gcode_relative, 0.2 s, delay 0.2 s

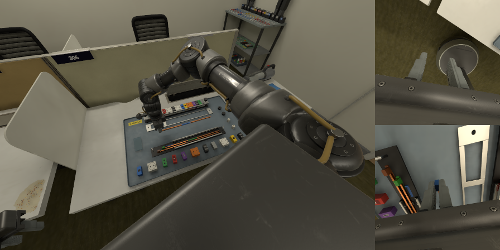R 556 -164 71, 0 0 -100, 96 -28 0, 8. L 360 350 207, 0 0 -100, 0 -100 0, 42. Base. Head -36 53. Camera 111 -43 687, 49 -36 -80, -59 -81 0

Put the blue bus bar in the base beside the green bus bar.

T1 G91 G1 X-38.2 Y1.8 Z-10.0 A0.0 B0.0 C0.0 S0.0
